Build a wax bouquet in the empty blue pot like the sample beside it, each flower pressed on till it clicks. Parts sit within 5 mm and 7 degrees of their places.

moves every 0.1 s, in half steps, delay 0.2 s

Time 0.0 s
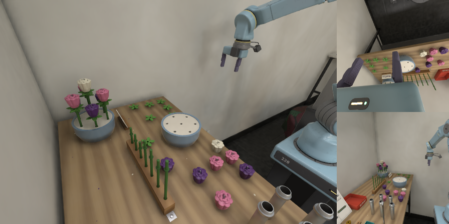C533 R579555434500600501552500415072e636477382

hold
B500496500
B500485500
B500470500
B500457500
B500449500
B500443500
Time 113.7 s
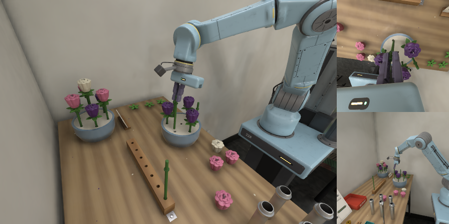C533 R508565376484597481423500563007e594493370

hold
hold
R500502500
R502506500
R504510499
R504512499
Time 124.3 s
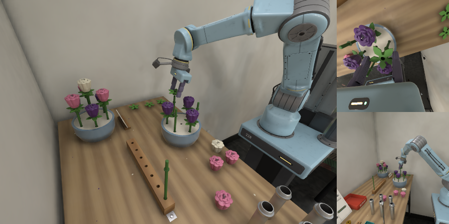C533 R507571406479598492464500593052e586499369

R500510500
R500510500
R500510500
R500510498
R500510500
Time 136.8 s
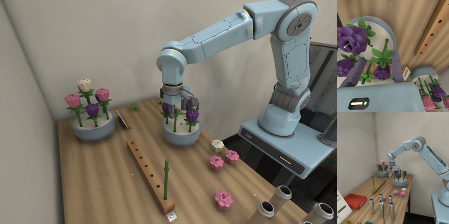C533 R506580371504600497439501421064e580499377

R494452518
R489458550
R482474578
R476492596500502500500
R475504603500504500500
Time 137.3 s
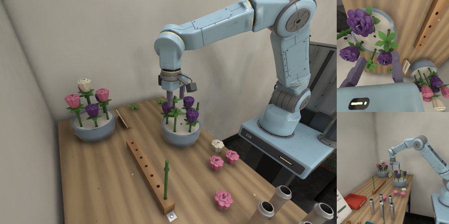C533 R504569378504600498439501421064e581497380

R476514605
R476520605500502500500
R477524602500504500500
R477526600500504500500
R477532600500504500500
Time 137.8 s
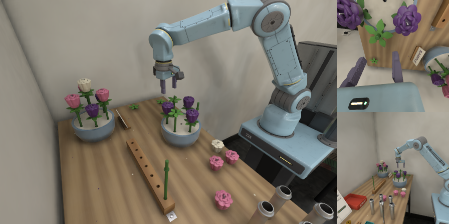C533 R497572406504600497437501422064e574498392

R477538600
R478542596500502500500
R477546592500504500500
R478552590
R480560587
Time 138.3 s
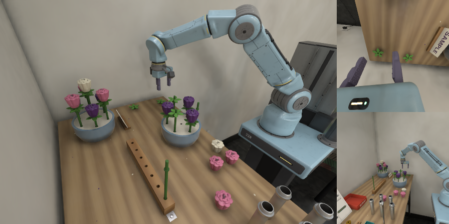C533 R491581433505600497434500424064e564506405

R482570578500504502500
R485578565
R490578544
R495570522
R498552507
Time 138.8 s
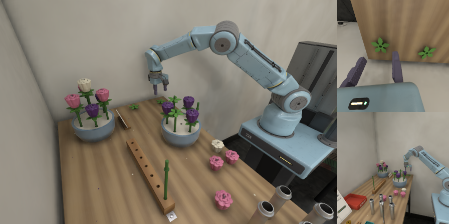C533 R487598452504600496432500426064e554519418

R500532502
R500514500
hold
hold
hold
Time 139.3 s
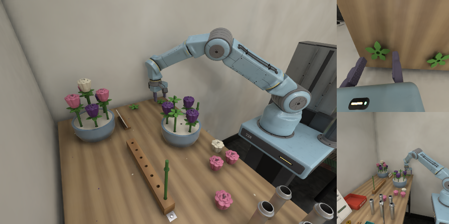C533 R487610455504600496432500426064e550525420

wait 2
R502510501
R505520503
R504526501501500498500
R502524500
R502520501500500500500
R503512505500500500485
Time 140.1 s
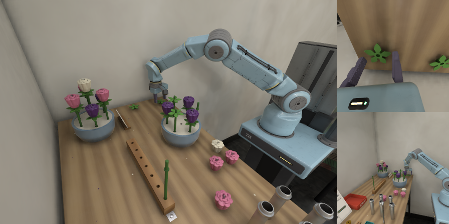C533 R487612455504600497432500426064e549526420

R503504503
R502500501
hold
hold
R498500500500500500495
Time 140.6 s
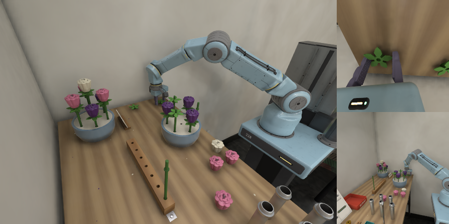C533 R488616456505600497432501426052e549527421

hold
R500498500
R502486500
R501470498500502500500
R506444490500506500500
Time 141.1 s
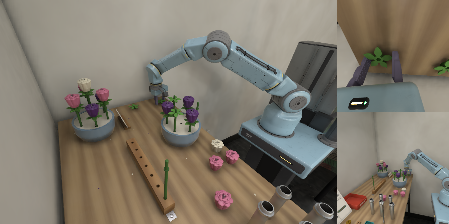C533 R488616456505600497432501426051e549527421

R511422479500510500500
R520412462500518500500e534444461
R527414450500526500500e539440449
R533420441500532500500
R538424433498534500500
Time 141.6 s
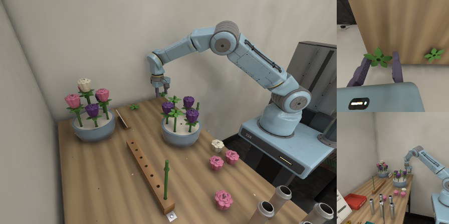C533 R490600451504600497426501432051e555517416

R540434429498534500500
R542440424500534498500
R545444421500536498500
R544450419500536500500
R546454419500536500500
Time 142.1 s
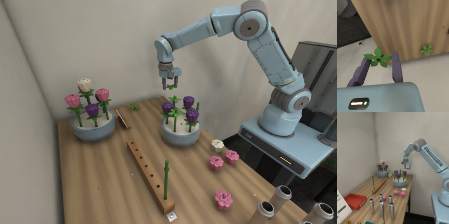C533 R499582435502600496410500455051e569501401

R547458415500536498500
R547464415500534498500
R549468412500532500500
R549476412500528500500
R547486415500526498500
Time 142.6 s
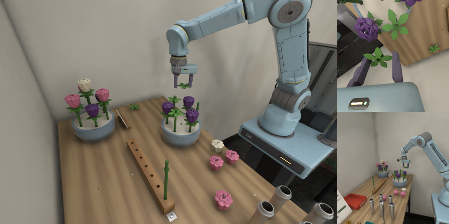C533 R513568410501600495400500491051e586490388

R539506431500516498500
R529522450500508500500
R514526474
R504522491
R500514500
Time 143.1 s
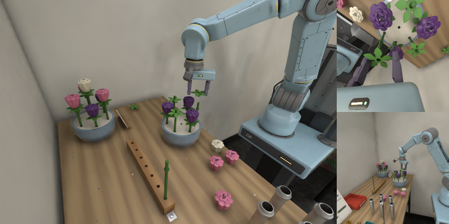C533 R524567391500600496401500510051e599486381

hold
hold
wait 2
R498502500
R496506501
R496510499
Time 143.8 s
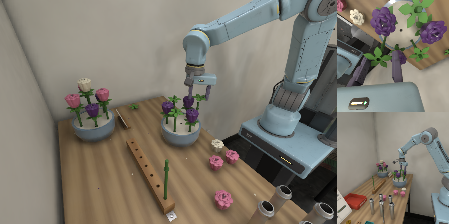C533 R524570389500600496401500510051e599486380

R498512500
R500512500
R500510500
R500510500
R500510500
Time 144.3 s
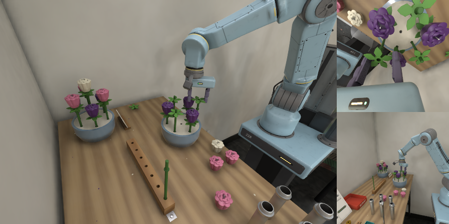C533 R524573389500600496401500510051e598487379

R500512500
R500512500
R500512500
R500510500
R500510500
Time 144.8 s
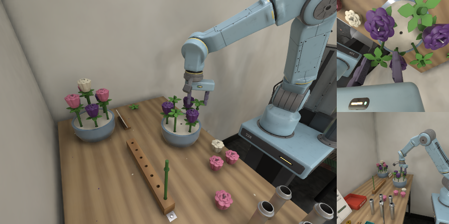C533 R524576389500600496401500510051e596488379

R500512500
R500512500
R500512500
R500508500
R500504500
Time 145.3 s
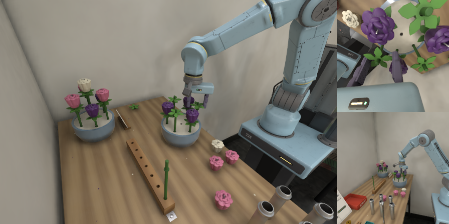C533 R524578389500600496401500510051e595489378

hold
hold
R500500500500500500512
hold
hold
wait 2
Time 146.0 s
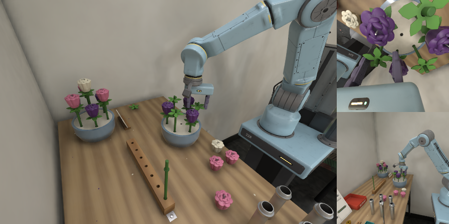C533 R524579389500600496401501510061e595489378

hold
R496490501
R492476500
R491456496
R493440487
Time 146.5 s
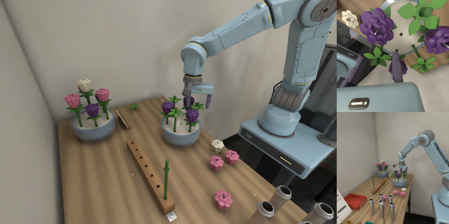C533 R523578389500600495401501510064e595489378

R489436464496504501500e517494494
R483438436492510500460
R476446417490512500460
R474458410488514503460
R473468406488516503465
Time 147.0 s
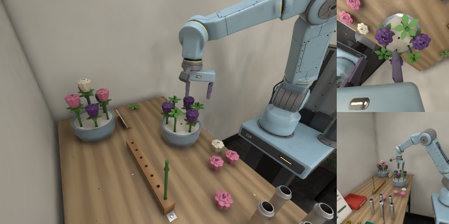C533 R519562379499600492401501515061e598488377

R472474402488516503500
R471478404486516503500
R471482404487516505500
R470488402487516505500
R470492400487516505500
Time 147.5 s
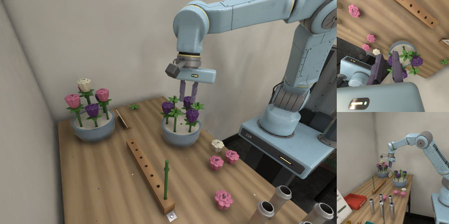C533 R511554354495598481405501530021e596492369

R470496402487516505500
R472500402489516505500
R471508404489514507500
R470518410491512506500
R477528431493508504500
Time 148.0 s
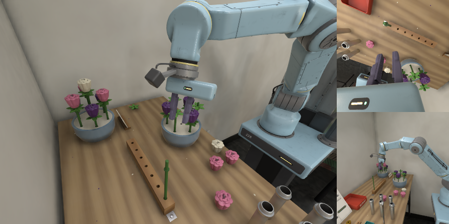C533 R503553327487595472410500544021e591501359

R484538450
R492534475
R496524493
R500512502
hold
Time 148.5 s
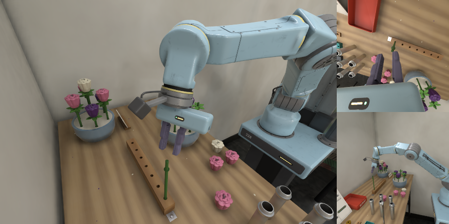C533 R499561313483594469412500548021e587511351

hold
hold
hold
R494512501500502502500
R491526504
R495544503
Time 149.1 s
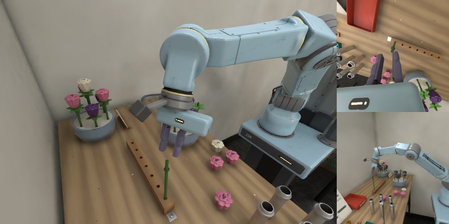C533 R499562313483593469412500548021e587511351

R499550502
R500540498
R500528498
R502516500
R506508499500500500485
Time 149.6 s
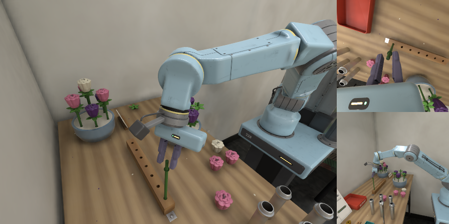C533 R498572313482593469413500549021e586513349

hold
R502500500
R500500500
hold
R500500500
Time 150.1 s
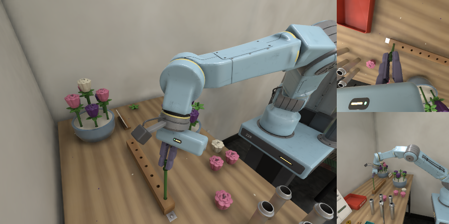C533 R499574313482593469413500549007e587514348

hold
R500498500
R500486500
R500470500
R500442502
R501420504
R503406514
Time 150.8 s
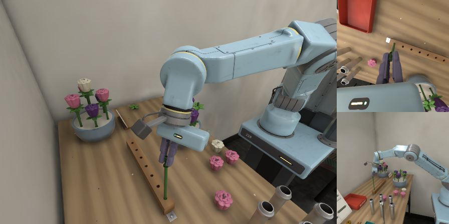C533 R499570313482593469413500549007e587513349

R506402525
R509402537
R510406549
R512414559e510468535
R513420565
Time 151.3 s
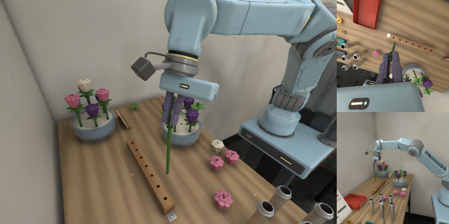C533 R500544320482593469413499549007e588505356

R515426572
R516434583
R519444586
R519452590
R519462596
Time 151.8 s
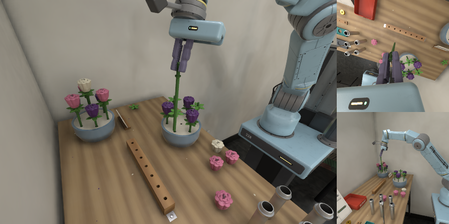C533 R504524339482593469413499549007e592496367

R520474600
R520492602
R520510600
R517534595
R517552587
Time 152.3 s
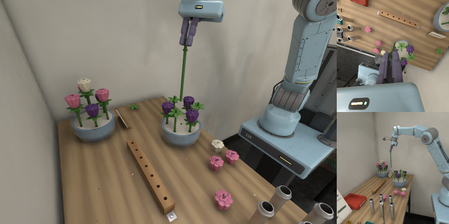C533 R510517363482593469413499549007e599486381

R513572571
R511584555
R507596539
R504594526
R501586514
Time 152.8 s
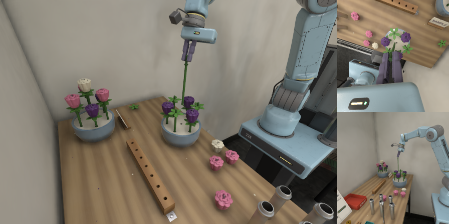C533 R514535385482593469413499549007e605482389

R500572508
R501550504
R500530502500502500500
R500514500
hold
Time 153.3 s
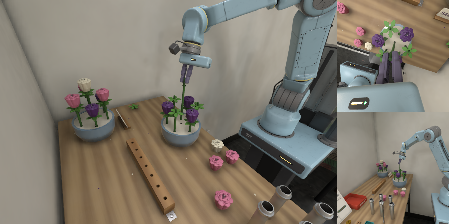C533 R515553388482594469413500549007e601483387

R500500500
R500500500
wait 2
R500502500
R502506500e500502492
R504510499
R501510498
R500510500
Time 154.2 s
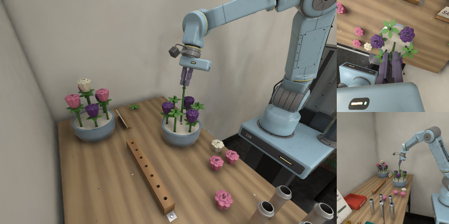C533 R515556388482593469413500549007e601484386

R500512500
R500512500
R500510500
R500510500
R500510500
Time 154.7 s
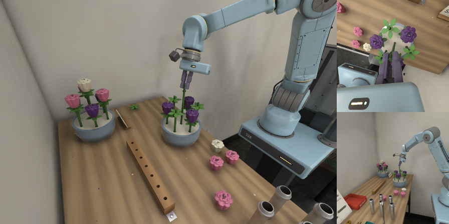C533 R515559388482594469413500549007e600484385

R500510500
R500510500
R500512500
R500512500
R500510502
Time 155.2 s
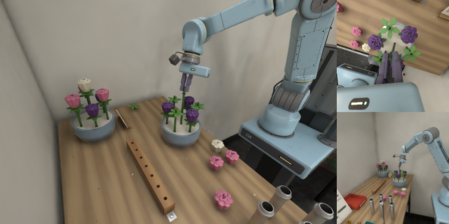C533 R515561388482593469413500549007e599485384

R500510502
R500510500
R500510500
R500510500
R500512500
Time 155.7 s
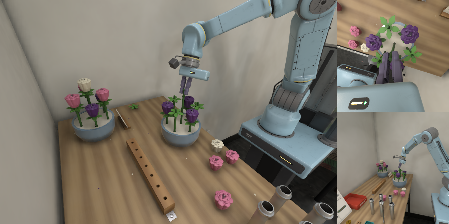C533 R515565388482593469413500549007e598486384

R500512500
R500510500
R500508500
hold
hold
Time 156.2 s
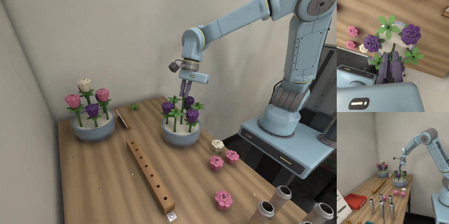C533 R515567388482593469413500549007e597486383

R500502500500500500514
hold
hold
hold
hold
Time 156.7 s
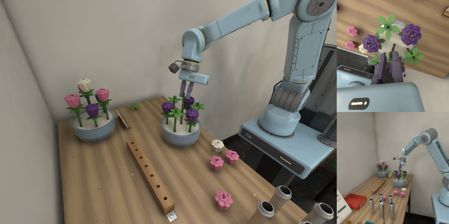C533 R515568388482593469413500549015e597486383

hold
R494488501
R491474504
R489462507
R484454512502498500500
R463466527506486499500
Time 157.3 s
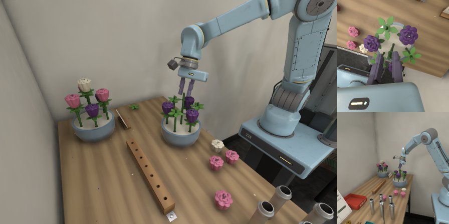C533 R514565389482593469413500549021e597486384

R441486545509470496500
R427506555513456495500
R427518557517448494540
R431526556520444497540
R434530553520444499540
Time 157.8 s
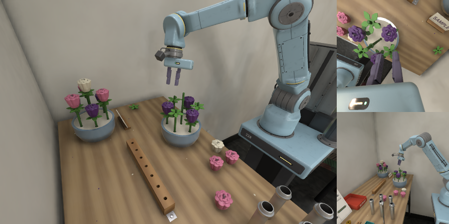C533 R501560399493596474403500526021e584492388

R438530550521442501531
R439534547521442503500
R439536547520442506500
R441536547520444507500
R443540545519442510500
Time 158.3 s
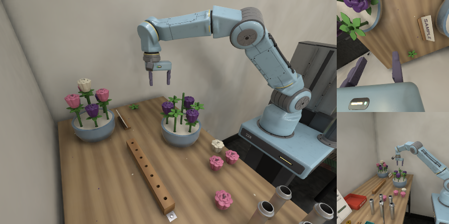C533 R484568414503600492404500472063e563508396

R442542541517442510500
R442546541515442513500
R442552541516442515500
R444556540512444518500
R443564538510444518500
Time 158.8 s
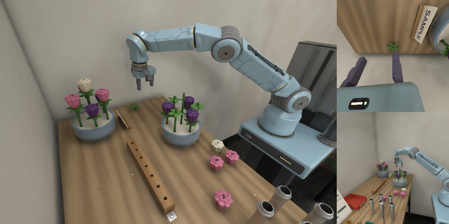C533 R468580426494600507433501426063e552522403

R447576535509444519500
R453584528507450519500
R469582518503468514500
R485570508501488506500
R494550499
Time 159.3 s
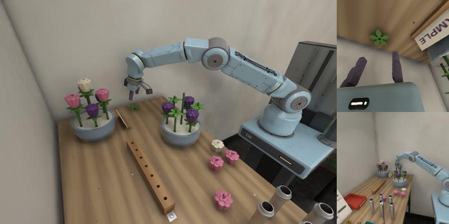C533 R454599435475596507476501403063e546532412

R498532500500500502500
R502514500
R502504500
hold
hold
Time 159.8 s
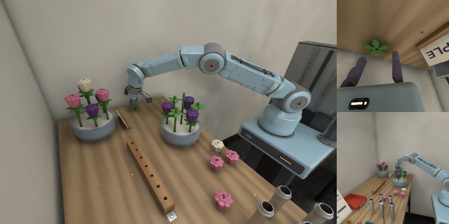C533 R453609436473596507478501402063e544537413

hold
R502508500
R502520501498500499500
R502528501
R500528502
R500520502
R501510506500500500486
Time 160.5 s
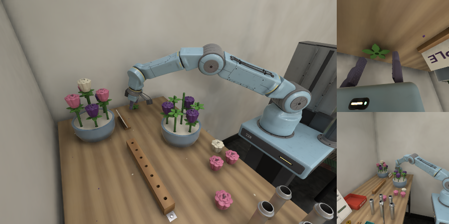C533 R454612436473596506478500402063e543538414

R501504506
R501500504
hold
R500500502500500500494
hold
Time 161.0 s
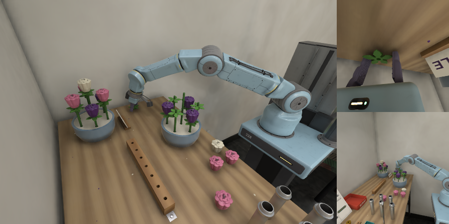C533 R454615437474596506478500402052e543540415

hold
hold
hold
R500486498
R501468498
R509440494
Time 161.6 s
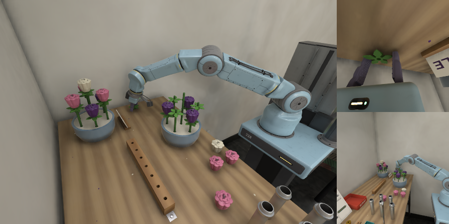C533 R454615437474596506478500402052e543540415

R516422488
R525408477500498500500
R537408466500496500500
R547412458500496500500
R553418454500496500500e555420462
